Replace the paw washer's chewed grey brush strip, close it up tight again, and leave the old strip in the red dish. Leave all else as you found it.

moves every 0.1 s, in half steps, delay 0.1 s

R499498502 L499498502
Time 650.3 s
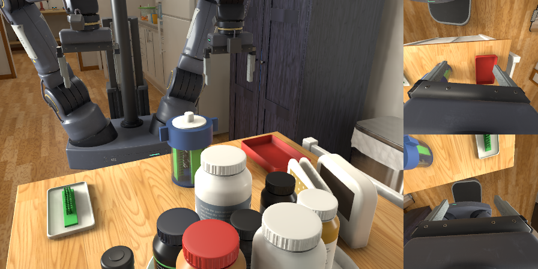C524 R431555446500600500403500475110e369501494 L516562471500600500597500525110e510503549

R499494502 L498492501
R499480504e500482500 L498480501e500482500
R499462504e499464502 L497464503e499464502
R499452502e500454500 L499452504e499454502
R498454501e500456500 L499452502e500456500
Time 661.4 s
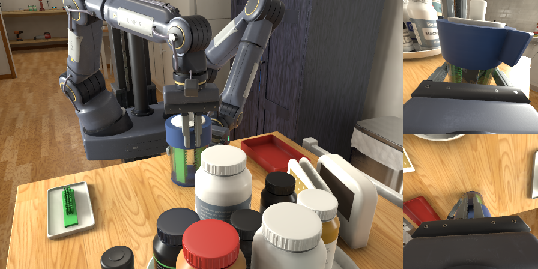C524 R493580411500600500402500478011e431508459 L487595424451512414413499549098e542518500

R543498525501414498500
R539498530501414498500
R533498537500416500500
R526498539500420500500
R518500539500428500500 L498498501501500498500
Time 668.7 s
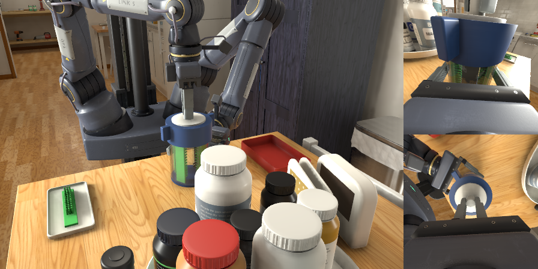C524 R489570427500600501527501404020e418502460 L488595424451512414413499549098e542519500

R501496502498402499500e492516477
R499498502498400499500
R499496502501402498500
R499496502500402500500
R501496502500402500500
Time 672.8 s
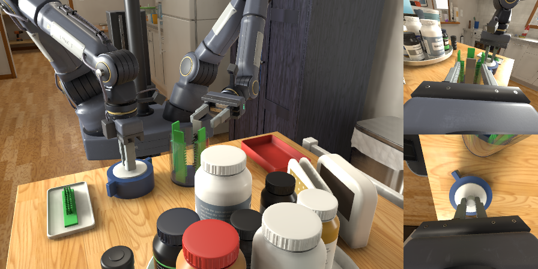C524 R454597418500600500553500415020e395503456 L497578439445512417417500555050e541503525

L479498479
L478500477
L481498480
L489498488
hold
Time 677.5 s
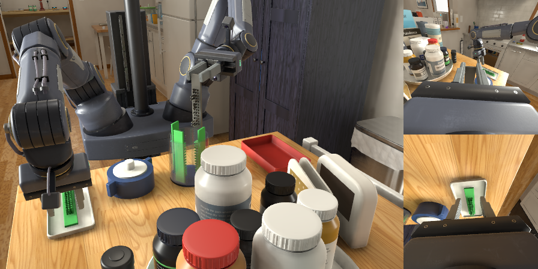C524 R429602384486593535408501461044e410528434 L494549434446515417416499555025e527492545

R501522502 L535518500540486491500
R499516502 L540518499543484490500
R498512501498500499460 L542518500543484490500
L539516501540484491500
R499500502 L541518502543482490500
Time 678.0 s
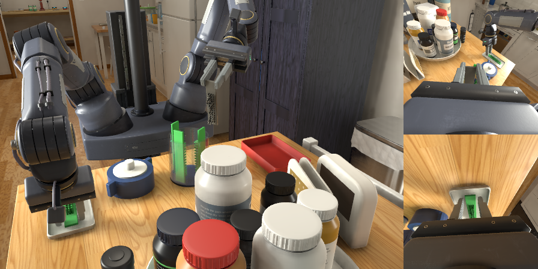C524 R429608384486593535408501461026e410530433 L503553433458547423410489542025e525491550

L543520502545482490500e490496470
L544520505547482491500
L546524506549482490500
L550530507547480489500
L557540506547480489500
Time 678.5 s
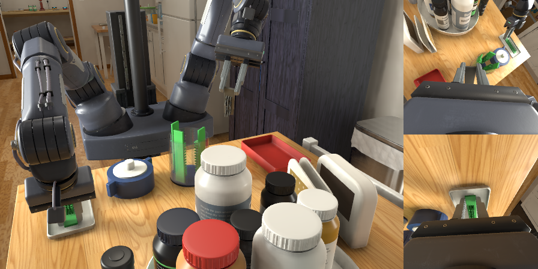C524 R429608384486593534408501461025e410530433 L513558433473575440404484524025e523491542

L565554505547482489500
L570564504547484489500
L574570505547484489500
R499492502 L574572505545482490500
R499482502 L574572505545482490500
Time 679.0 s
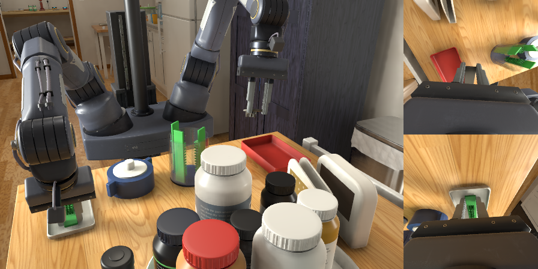C524 R429608384486593534408501461025e410530433 L532573434490597480401490499025e522495520

R499468502 L565574505540484491500
R499460502 L553574505532488491500
R499450504 L534568506521492494500
R499442504 L513554504
R499444504 L501532502
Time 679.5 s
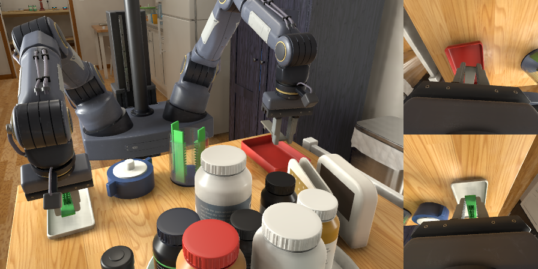C524 R429600384486593534408500461025e409527435 L548593435498599512401500484025e523507498

R499458504
R499474502
L498498501
hold
hold
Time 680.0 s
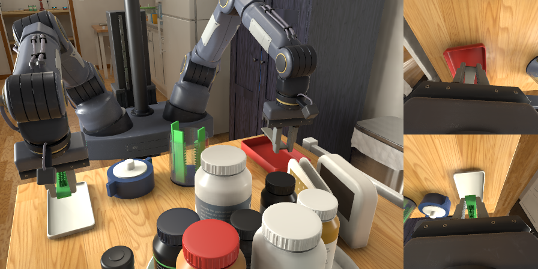C524 R429591384486593534408501461025e410525437 L548597435498599512401500484025e524509496

R501496504500498500500 L499502502
R510484509500492494500 L499514504502500501500
R522468517499486483500 L499530504e493512483
R532452524497478474500 L499534504500500500500e493512483
R539440530497472468500 L499530504e496510486
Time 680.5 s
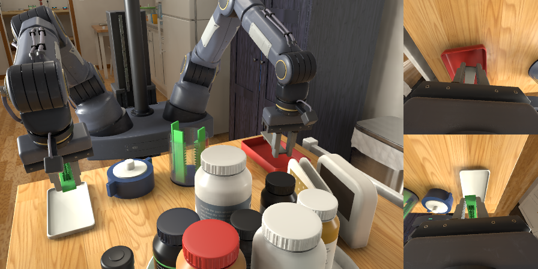C524 R432587386491594533411508454025e409522438 L548602435498599513401500484025e523510495

R543434532498468466500 L499526504e498510487
R545432532496468463500 L499522502500500500515e496510486
R544434534496468463500 L499512502e497508491
R544432534498468464500
R544432534498468464500
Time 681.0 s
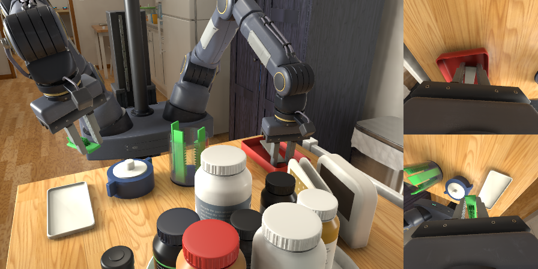C524 R444570394513595530435531430025e402512446 L548607435498599513401500484034e522511492

R544434534498470464500
R544442536498470466500
R544446536496468463500 L499496502
R544456536496468463500 L499476502
R545462538496468463500 L499450502
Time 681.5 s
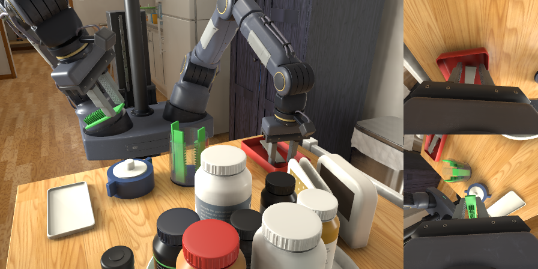C524 R455555402532589534467543416025e397508450 L548607435498599513401500484040e522511492

R545472538498470466500 L500424500498502501500
R543478538498470466500 L496410499495504503540
R545482538498468464500 L484424497484516510540
R546484541496468463500 L474448496476526518540
R544488540496470465500 L471474498471532521540
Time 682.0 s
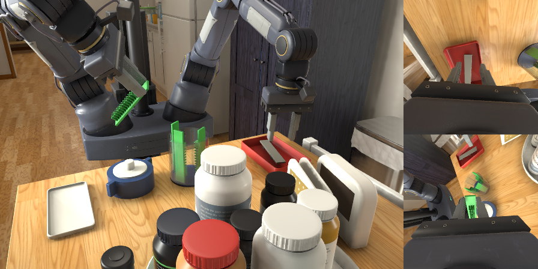C524 R468548412549575544512545411025e394508450 L545588434494600505400494492051e521505500

R544488540496468463500 L468486495468534522540
R542488540498468464500 L466492494468532522538
R540488539498468464500 L466492494468532522500
R542488540496468463500 L466490496468534522500
R542488540496468465500 L467488498468534522500
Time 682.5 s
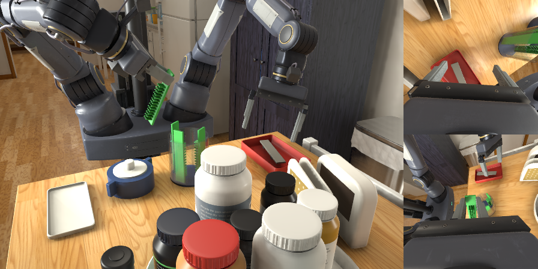C524 R480545422556559558551531420025e394512447 L537585433472594482406477527110e528501512

R542486542498468464500 L467488498468534522500
R540486541498470464500 L467488498470532522500
R537488538498470466500 L465488498470532522500
R533492535497472470500 L465488500468534522500
R524500526498480479500 L466488502468534522500
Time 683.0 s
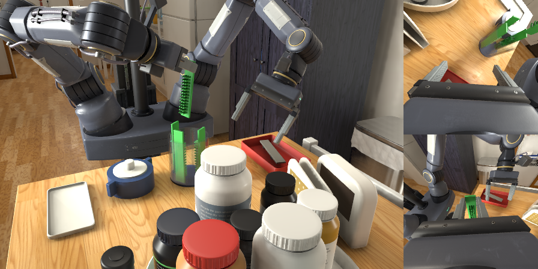C524 R491542432554543573578508438025e399519440 L528582432446579470425472560110e536502517

R514508517498488485500 L466488502468534522500
R504506507 L466488502468532522500
R499502504 L466490502468534522500
L468496503468534522500
L470502502470534522500
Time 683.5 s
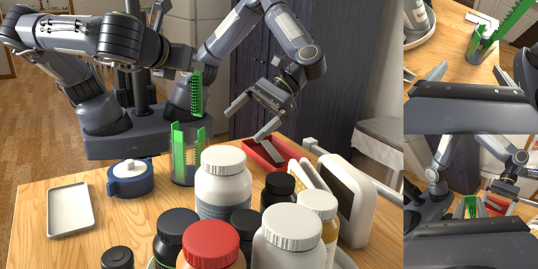C524 R494543435552539576583499444025e401522438 L519579432423557471454482587110e544509517

L472508502470532522500
L475510501471530521500
L480510503479524515500
L487506502486516511500
L491502502492508506500
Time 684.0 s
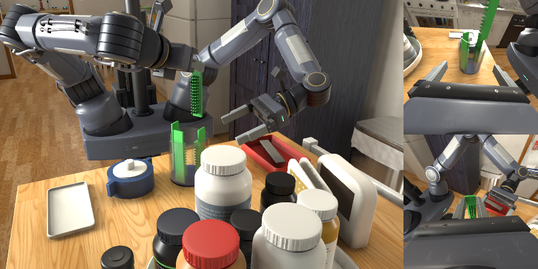C524 R494543435552539576583500444025e401522438 L513582432408536482480498598110e552520510

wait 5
R498500501
hold
hold
hold
R497512503501498498500e499516489 L491502508498490501500
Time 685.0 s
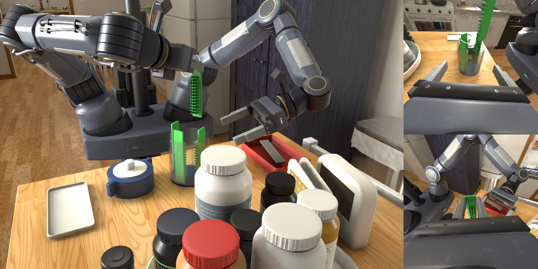C524 R494543435552539576583500444025e401522438 L513582432407534483482500598110e553522509

R495526503502496499500 L483506514496476505500
R495528503502496499500 L477508520494464507500
R497522503 L474510526493458508500
R499518502 L473512527493454510500e514482565
R498516501 L473512527492452512500
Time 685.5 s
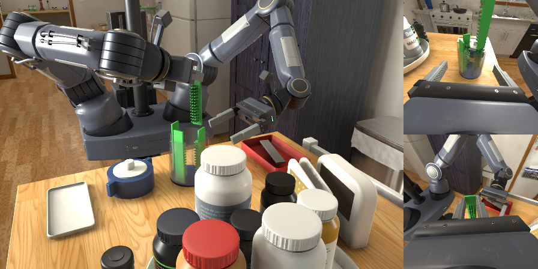C524 R494549435550537578584499446025e401525436 L508584436414527457456502590110e554517519

R498510501 L472512529492450512500
L472512531493450510500
L474512530493454508500
L479512529493458508500
L485510523494466507500
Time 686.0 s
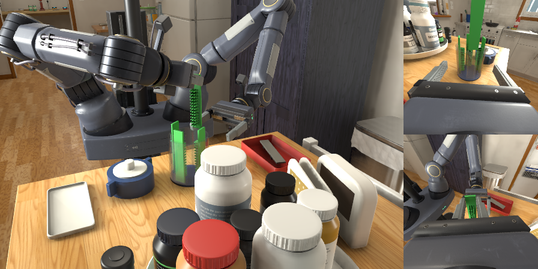C524 R494551435550537578584500446025e400526435 L502587443437517425424501565110e560518533

L489506516496476505500
L494502507498488501500
L497500503
L499498502500500500500
hold
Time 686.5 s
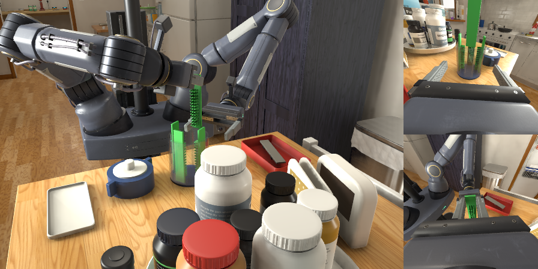C524 R494551435550537578584500446025e401526435 L499589447451512414413500549110e562521533

hold
hold
R498502501500498500500
R496506501500496500500
R498508501500496500500
R498510501
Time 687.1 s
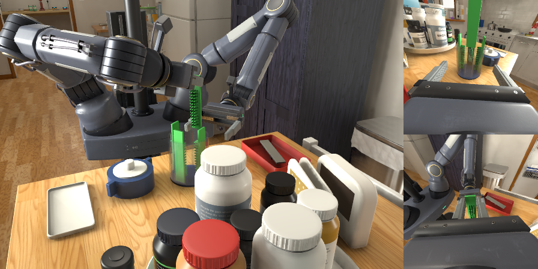C524 R493551435549537579585500447025e401527435 L499589447451512414413500550110e562521533

R498510501
R498508501
hold
hold
hold
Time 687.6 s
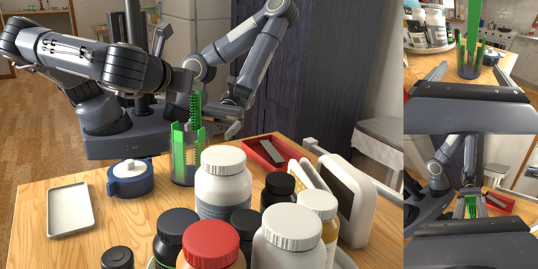C524 R493554435548537579585500448025e401528434 L499589447451512414413500550110e562521533

R497518503 L485510481
R497538503 L473520458
R498550499 L467524444
R498548501 L465520444
R499550504 L465512448
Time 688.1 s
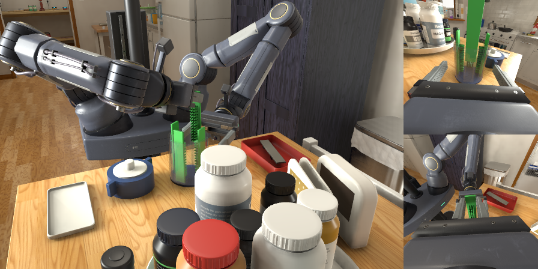C524 R493562435548537579585500448025e401530433 L494593437451512414413500550110e564527523

R497550503 L469508451
R498550501 L473506457
R498546501 L477504464
R499536504 L485500479
R499522502
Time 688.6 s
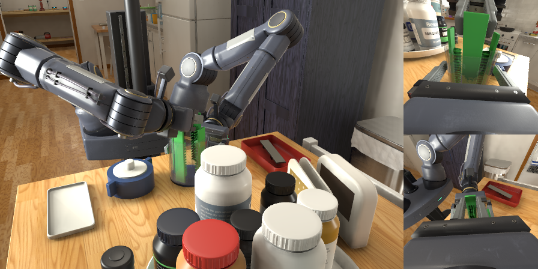C524 R493575435548537579585500448025e400535430 L487595425451512414413500550110e560532509

R499516502
R498514501
R498508501
hold
hold
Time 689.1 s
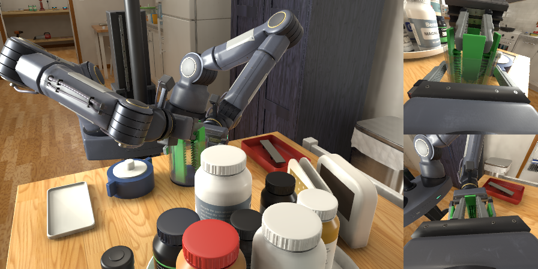C524 R493579435548537579585500448025e400537429 L487595425451512414413500550110e560532508

R499498502500500500510 L499498502500500500460
L499498502500500500460
L499498502500500500460
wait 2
L498500501500500500460
L498500501500500500490
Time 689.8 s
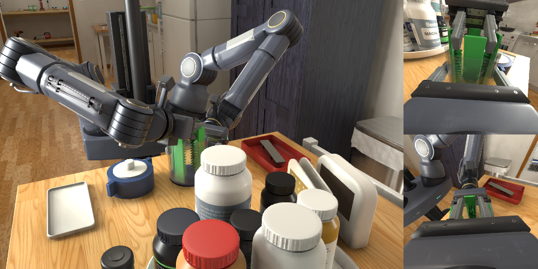C524 R493579435548537579585500448035e400537429 L487595425451513414413500550099e560532508

L498500501500500500490
L498500501500500500490
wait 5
R492480493
R485460481498500501511
R473448471492502506500
R465448469481504513500
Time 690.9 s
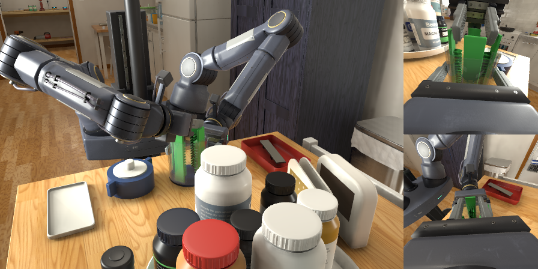C524 R492575433548538579585500448035e400536430 L487595425451513414413500550098e560532508

R459468475471504521500
R457494483460506528500 L499500502
R456506487457506531500
R454506486457506533500
R455506484457506533500
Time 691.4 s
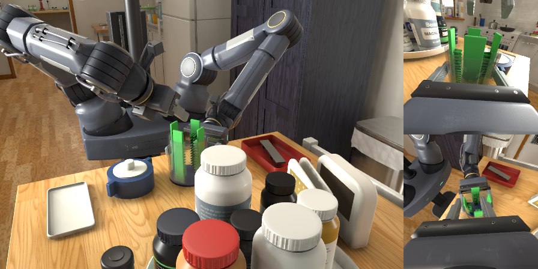C524 R481569427541567562583502444046e397520439 L487595425451513414413500550098e560532508

R453508484455508531500
R449514483457510533500
R443522483459514534500
R437536481461518534500
R431548479462522530500
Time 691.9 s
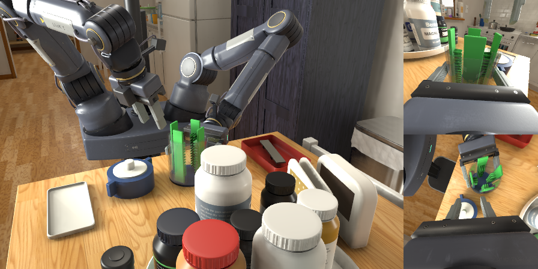C524 R468573422520594528576503436046e395506453 L487595425451513414413500550098e560532508

R437558481467520526500
R448562486475518522500
R471556493485510514500
R488542498
R498524501
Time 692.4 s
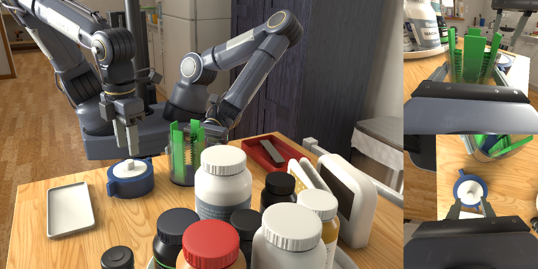C524 R454588418501600501565500424046e394501459 L487595425451513414413500550098e560532508

hold
hold
hold
hold
R499512504500500500492
R498526506
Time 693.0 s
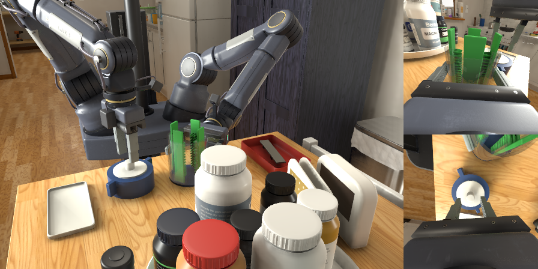C524 R454591418500600500565500424046e394502458 L487595425451513414413500550098e560532508

R496530505
R497526503
R499516502
hold
hold
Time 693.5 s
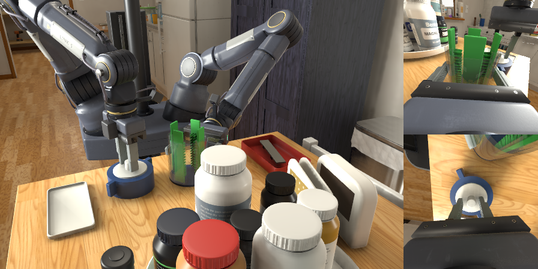C524 R454598418500600501565500424038e395503456 L487595425451513414413500550098e560532508

R499498502500500500462
hold
hold
hold
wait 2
R499476502
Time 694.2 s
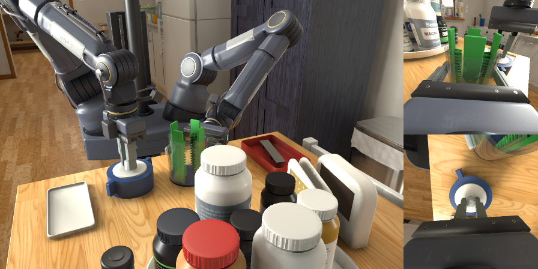C524 R454597418500600501565500424020e395503456 L487595425451513414413500550098e560532508

R499450502500496500500
R499426502498480499500
R499410502500462500500
R498400501500448500500
R499398502500442500500
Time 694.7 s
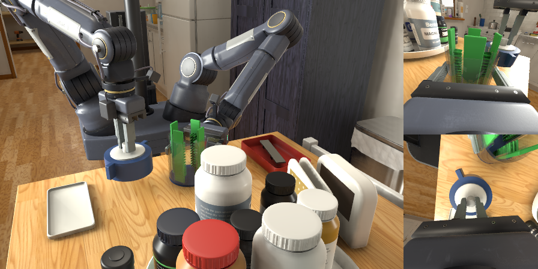C524 R454583418500600500575500434020e392500461 L487595425451513414413500550098e560532508

R511404505500436500500
R526416510500432500500
R552442515500430500500
R575468522500432500500
R589486529500434500500
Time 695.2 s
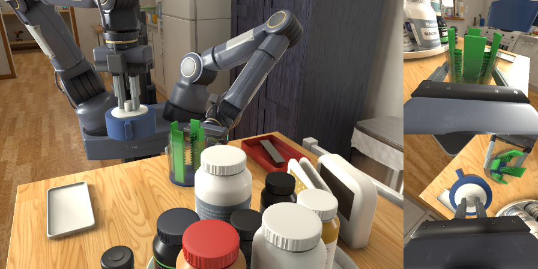C524 R459560420500600500599500488020e393499462 L487595425451513414413500550098e560532508

R593496530500440500500
R589500529500444500500
R582502527498448499500
R561506520499456498500
R534510512501468498500
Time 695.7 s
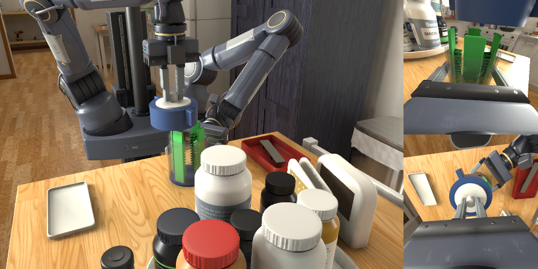C524 R483559427499600500591501542020e410505454 L487595425451513414413500550098e560532508

R511506505
R501500502500496500500
hold
hold
R498514499
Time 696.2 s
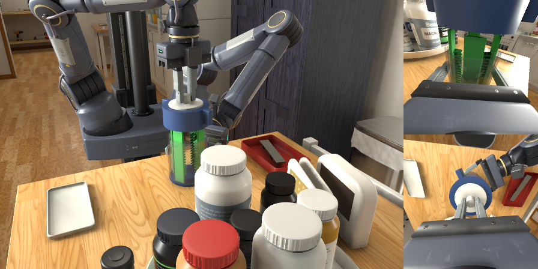C524 R488561428500600500583500555020e414507452 L487595425451513414413500550098e560532508

R498530499
R498534501
R499528502
R498518501500496500500
R498510501500490500500
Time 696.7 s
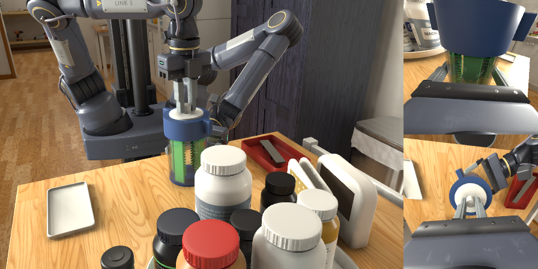C524 R488567428499600500584500555020e414508451 L487595425451513414413500550098e560532508

R498504501498486499500
R499504502498484499500
R499504502500484500500
R499504502502486499500
R498502501501492498500
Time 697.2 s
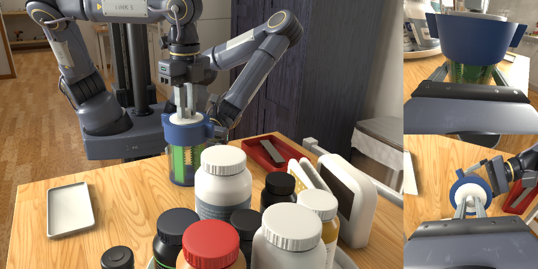C524 R488570428499600500576501565020e414509450 L487595425451513414413500550098e560532508

hold
hold
R498502501500516500500
R498502501500536500500
R498502501500554500500
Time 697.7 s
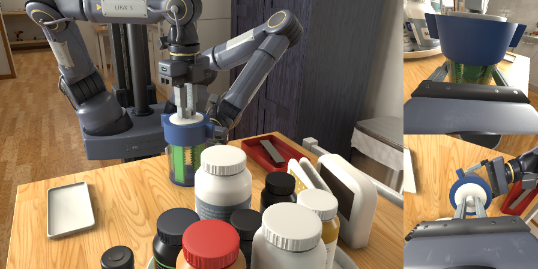C524 R488570428500600500577500564020e413509450 L487595425451513414413500549098e560532508

R498502501500568500500
R498502501500584500500
R498502501500594500500
R499502502500600500500
R499502502500598500500e505494510
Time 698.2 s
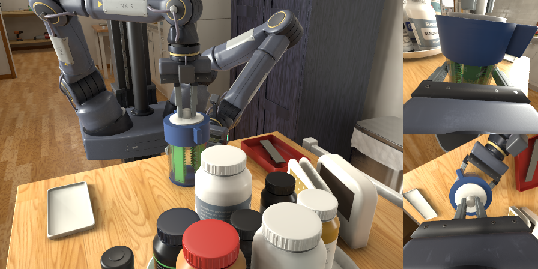C524 R488570428500600500599500513020e415506454 L487595425451513414413500549098e560532508

R499502502500600500500
R499502502500600500500
R499502502500600500500
R499502502500600500500
R499502502500600500500
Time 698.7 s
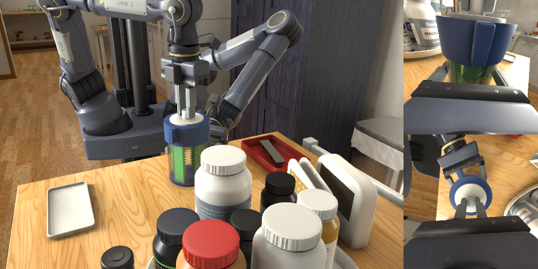C524 R488570428500600500564500424020e416503458 L487595425451513414413500550098e560532508

R499500502500598500500
R499500502500600500500
R500500500500600500500
R500500500500598500500
R500500500498600499500
